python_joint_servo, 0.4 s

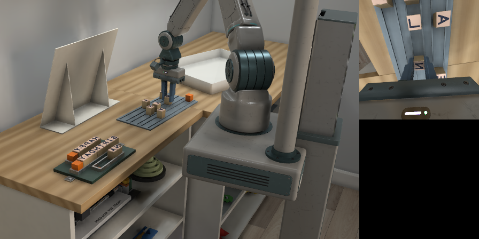R joints 60 44 22 110 -30 31 -95, 414 -325 835, 0 0 -100, 98 -21 0, 21. Torso joints 543. Base. Camera -175 1294 1505, 29 -87 -40, -94 -34 5
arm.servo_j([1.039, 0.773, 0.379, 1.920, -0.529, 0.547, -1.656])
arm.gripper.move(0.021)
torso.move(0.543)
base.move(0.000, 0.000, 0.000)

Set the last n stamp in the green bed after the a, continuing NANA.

arm.servo_j([1.036, 0.606, 0.454, 2.023, -0.460, 0.610, -1.635])
arm.gripper.move(0.013)
